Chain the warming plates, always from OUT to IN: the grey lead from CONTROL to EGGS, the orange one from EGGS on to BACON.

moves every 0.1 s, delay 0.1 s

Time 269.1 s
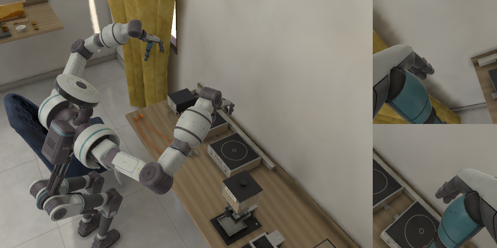C545 R538800565501600500570500572119t521486652i530630654m506630655e463794460 L442803720500600500431500428119t522514652i530370654m506370654e323799725

hold
Ri499500500m500498500
Ri497500500m500476498
Ri494500500m501446482
Ri493500499m502434454
Rm502452449
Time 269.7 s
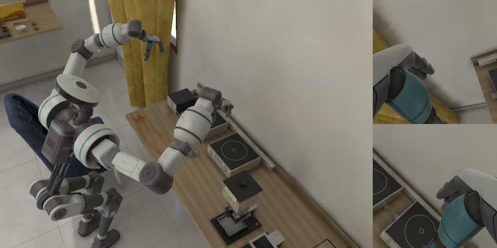C545 R539801565501600500570500572095t521486652i524628654m507575634e463794460 L442803720500600500431500428119t522514652i530370654m506370654e323799725

Rm502479463
Rm501495485
Rm500498492
Rm500500494
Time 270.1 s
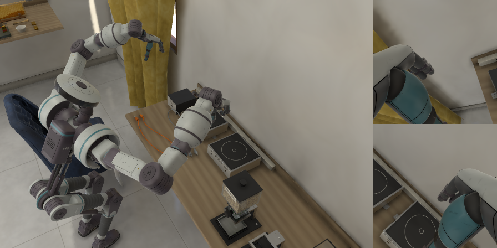C545 R539801565501600500570500572083t521486652i522625654m508555598e463794460 L442803720500600500431500428119t522514652i530370654m506370654e323799725

Rm500500496 Li499500500m500502500
Li497500500m500524498
Li494500500m500554482
Li493500499m502566454
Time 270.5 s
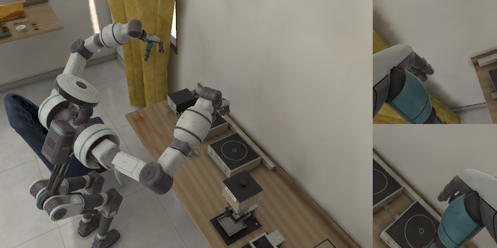C545 R539801565501600500570500572083t521486652i522625654m508554593e463794460 L442803720500600500431500428109t522514652i527370653m506398651e323799725

Lm503548449
Lm502521463
Lm501505485
Lm500502492
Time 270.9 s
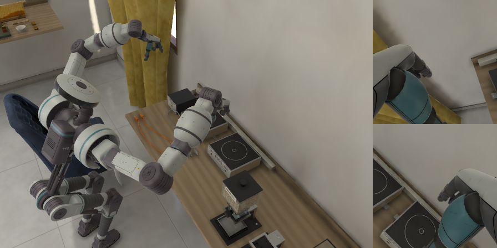C545 R539801565501600500570500572083t521486652i522625654m508554593e463794460 L442803720500600500431500428083t522514652i522374654m508445599e323799725

Lm500500494
R500498500 L500498500m500500496
R500494499e500496500 L500494499e506505501
R499488499e500492499 L499488499e510506501
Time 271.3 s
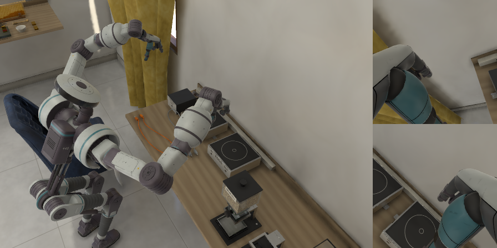C545 R539800565501600500570500572083t521486652i522625654m508554593e463793460 L442802720500600500431500428083t522514652i522374654m508446593e324800725

R499483499e500485499 L500483499e511502501
R499479500e499479499 L500478500e510495499
R499474500e498474500 L500474499501500500500e510491498
R500471500e497472501 L499471499e511489497
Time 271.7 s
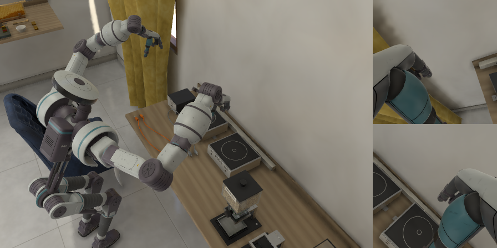C545 R538791565501600500570500572083t521486652i522625654m508554593e462785460 L441793720501600500431501428083t522514652i522374654m508446593e328799725

R500473500e497474500 L500473500e509488497
R500476500e498476499 L500477500e506486497
R500477500501500500500e498476499 L500477500e505484497
R500475499e497475499 L500476500500500500500e505484497
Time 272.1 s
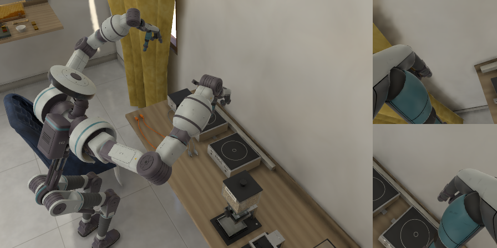C545 R538782565501600500570500572083t521486652i522625654m508554593e462777460 L441784720501600500431501428083t522514652i522374654m508446593e330795724

R500477499e498476499 L500476499e505484497
R500478500500500499500e498477499 L500478500e504484497
R500477500e498476500 L500476500e504483497
R499477500e498476500 L500478500e504484497
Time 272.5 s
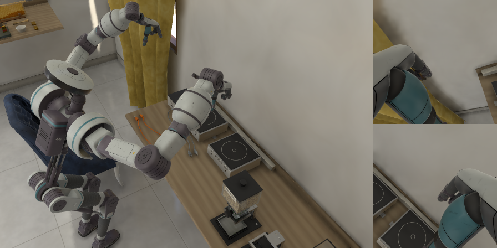C545 R538772564501600501569499572083t521486652i522625654m508554593e461767460 L441774720501600500431501428083t522514652i522374654m508446593e332788723

R499478500e498477499 L500478499e503483497
R500478500e498476499 L500478500e503483497
R500477499e498475499 L500476500e503482496
R500475499e497472500 L500475499e504481496
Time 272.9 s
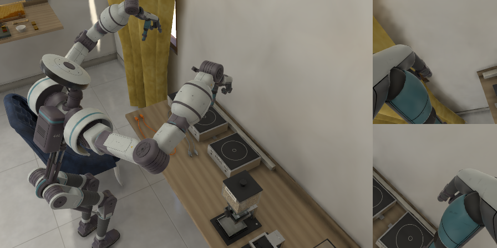C545 R538762564502600500569499572083t521486652i522625654m508554593e460754460 L441763720501600500431501428083t522514652i522374654m508446593e334779721

R500477500e497474499 L500477499e502482496
R500478500e497474499 L500478500501500500500e502483495
R500478500e497474498 L500478500e502482495
R500477500e497472499 L500477500e503482494
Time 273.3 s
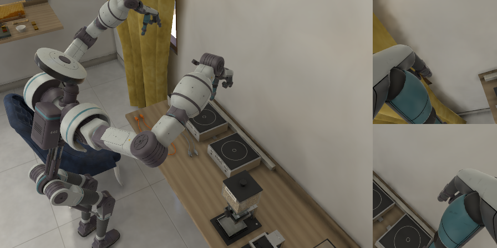C545 R538752564502600501569498572083t521486652i522625654m508554593e459743460 L441754720501600501431501428083t522514652i522374654m508446593e335772719

R500478500e497472499 L500478500e503483493
R500481500e497472498 L501481500e502485493
R501485501e496472498 L501486501e500486492
R502491501500500500500e498479499 L502493501499500500500e501493493
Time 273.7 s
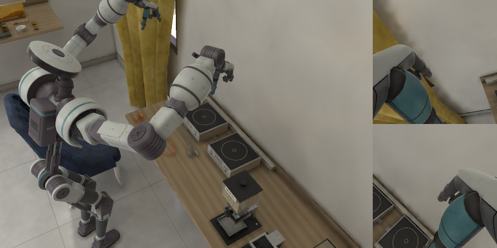C545 R538744564502600500569499572083t521486652i522625654m508554593e457731459 L441746720501600501431501428083t522514652i522374654m508446593e336765716

R502498502 L502500502499500501500e505502495
R502503502500500501500 L502504502e506507498
hold
R500498500500500500500 L501498500
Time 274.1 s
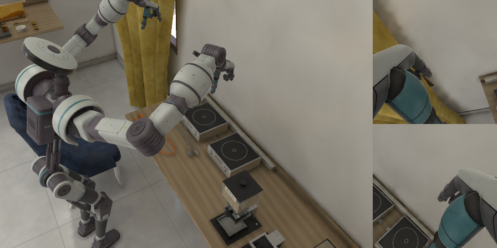C545 R539745565500600500569500572083t521486652i522625654m508554593e457728460 L442747720500600499431500428083t522514652i522374654m508446593e337766715

hold
hold
R496512500501501500500t500502501i499498501 L500500498499500499500t500498501i500502501
R495528502501503500500t500505501i499494500 L503503497498499499500t500495501i500506500e496497501
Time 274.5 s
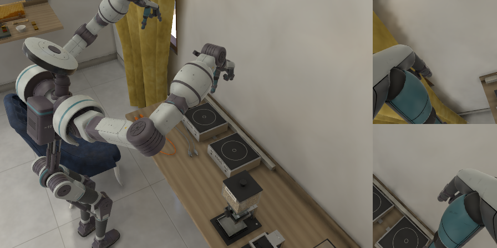C545 R538744565501600500569500572083t521486652i522625654m508554593e457729460 L442746720500600500431500428083t522514652i522375654m508446593e338766715

R493545504501504501500t500508501i500491500 L506507495498498499500t500492501i500509500e495495501
R491552505502504501500t500510501i500491500 L507506493498498499500t500490501i500509500e495494501
R489557505503504501500t500511501i500491500 L506506493497499499500t500489501i499509500e496497501
R488557504502504501500t500508499i500490500 L505506494497499499500t500492499i500510500e497498501
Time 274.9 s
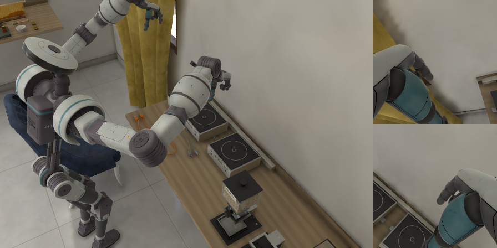C545 R535763567500600502573499568068t522497655i521615655m508554593e459739455 L444749718502600497432499426068t522503655i522385655m508446593e336765715

R488554504502504501500t500505499i500489500 L505504494497499498500t500495499i500511500e496497501
R488552505502504502500t500506499i500489500 L504505495497498498500t500494499i500511500e496497501
R490549505t500509500i500489500 L504506496497498499500t500491500i500511500
R491542504501503501500t499511500i500489500e511577509 L505505496498499499500t500489500i500511500
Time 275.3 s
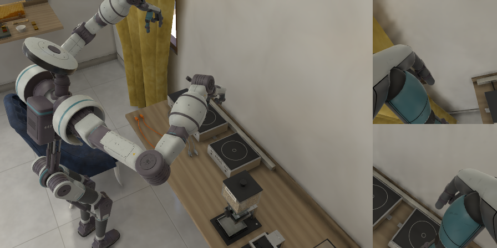C545 R530787569498600506577498564049t522507653i521599655m508554593e464772451 L446752715504600492434497425049t522493653i522401655m508446593e335764715

R492540503501503501500t500511500i501489500e505566509 L505505496498499499500t500489500i501511500
R491545501501503501500t500511500i501489500e497557505 L504505496498499499500t500489500i501511500
R489551503501503501500t500510500i501489500e493558505 L503504495497499499500t499489500i500505500
R487556503501504501500t500510500i500495500 L504506494497499499500t500490500i500505500
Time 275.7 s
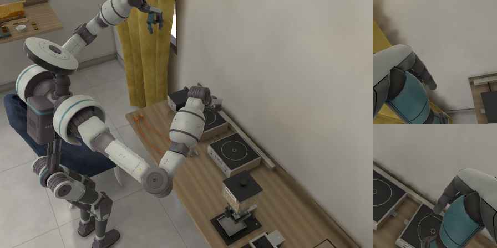C545 R526805570497600508580497560029t521520653i523586655m508554593e464799454 L448754714505599489435495424030t522480653i523413655m508446593e337766715

R488557504501505501500t500510500i500496500 L506507493497498499500t500490500i500504500
R489558504501505501500t500511500 L507508493497498499500t500500499i500502500
R489558505502504501500t500501500i500496500 L507507494497498498500t501491498i502512497m500500498
R488558505502504501500t501509498i502487497m500500497 L506508494497498498500t500499500i500501500m500499500
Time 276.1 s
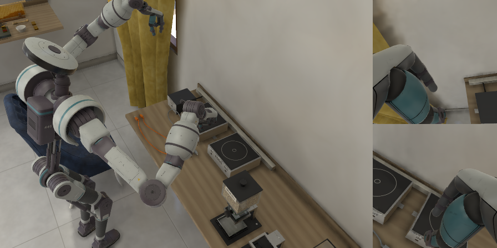C545 R522828572496599511584497555017t521531653i523582655m508554593e457819455 L451757711507599485437493423020t521472653i523418654m508446593e338768715

R487557505502505501500t500502500i500499500m501500500 L505507493497498498500t500497501m500500501
R488557504502505501500t500502500i500501500m500500501 L506508492496499499500t499498501m500500501
R489558505502505501500t500508499i500496499m500500499 L507509492496499499500t500492499i501507499m500500499
R489558505503506501500t500501500i500503500m499500500 L508510492496498499500t500498500i500499500m500500499
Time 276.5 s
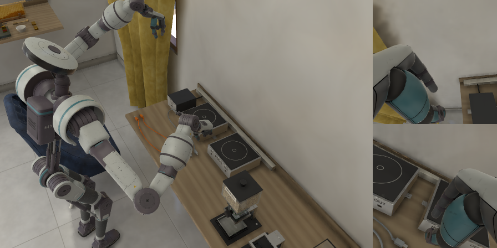C545 R518849574495599514587497550012t522534653i523578654m509554593e450831455 L453760708510598481438491422016t521468653i523418655m508446593e339771714

R490557506503506502500 L509510491496497498500m500500501
R491549505503506502500 L508510491496498498500m500500501
R494537504502505501500i499503501m500500501 L507509492496498498500
R496521502502504500500 L504506496
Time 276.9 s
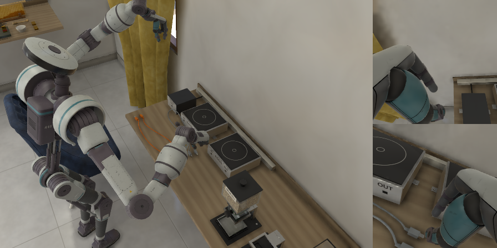C545 R514872577494598519591498542012t521535653i523581654m508554593e438846456 L457764704513596476441488420015t521467653i523417655m508445593e342775714

L502502498
hold
hold
hold
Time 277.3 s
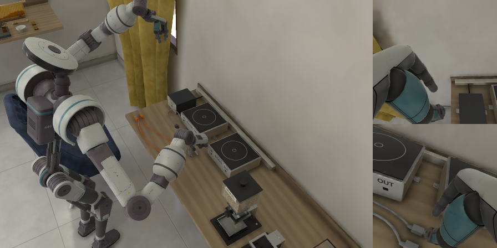C545 R513874577494598520591497540013t521535653i523582655m508554593e437848457 L457765703513596475441487420016t521467653i523417655m508445593e342776713

R499511503
R497521506500499499500
R496528507
R497527506
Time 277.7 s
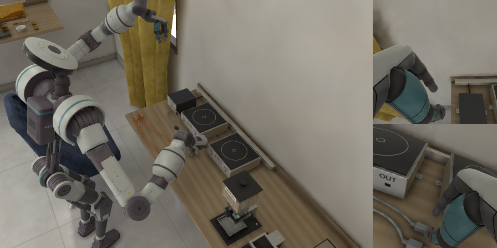C545 R512880579495598520591497541013t521535653i523582655m508554593e435851458 L457765704513596475441487420016t521467653i523417655m508445593e342776713

R498522504
R499515503t500501500i500498500 L500500500
R500507502t500505500i501494500
R500503501
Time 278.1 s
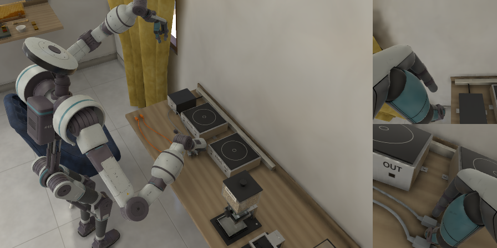C545 R512887580495598520591496541012t521535653i523581655m508554593e433854459 L457765704513596475441487420016t521467653i523417655m508445593e342776713

Ri501494500
Rt500504500i500494500
Rt500504500i500495500
Rt500505500i501494500
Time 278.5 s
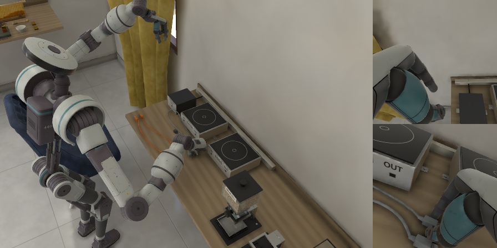C545 R512887580495598520591497541004t521539654i524572655m508554593e433854459 L457765704514596475441487420016t521467653i523417655m508445593e342776713

Rt500506500i501494500
Rt501505499i501495499
Rt501514496i502487495m500500497
Rt502522492i503480491m500499496
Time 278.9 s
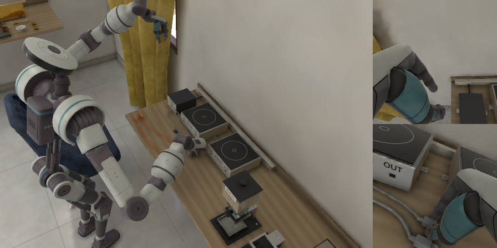C545 R512887580495598520591496541002t521539654i525570656m508554593e433854460 L457765704513596475441487420016t521467653i523417655m508445593e342776713

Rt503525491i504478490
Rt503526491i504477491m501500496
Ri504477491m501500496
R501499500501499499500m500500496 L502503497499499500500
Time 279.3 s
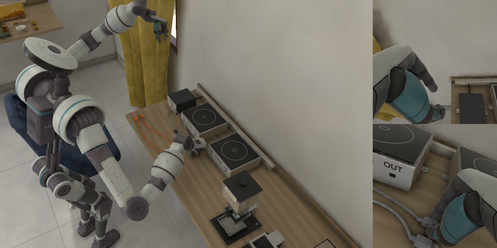C545 R512887580495598520591496541000t521541653i524569655m509554587e433854460 L457765704513596475441487420016t521467653i523417655m508445593e342776713

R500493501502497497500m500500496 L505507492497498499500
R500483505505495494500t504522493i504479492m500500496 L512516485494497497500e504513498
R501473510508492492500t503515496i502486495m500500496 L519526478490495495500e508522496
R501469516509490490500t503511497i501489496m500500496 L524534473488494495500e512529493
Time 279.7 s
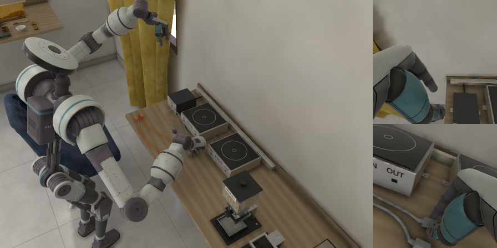C545 R512882582499597524589490545000t520542653i525569655m509554583e432853458 L461769699517594470443484419016t521467653i523417655m508445593e343778713

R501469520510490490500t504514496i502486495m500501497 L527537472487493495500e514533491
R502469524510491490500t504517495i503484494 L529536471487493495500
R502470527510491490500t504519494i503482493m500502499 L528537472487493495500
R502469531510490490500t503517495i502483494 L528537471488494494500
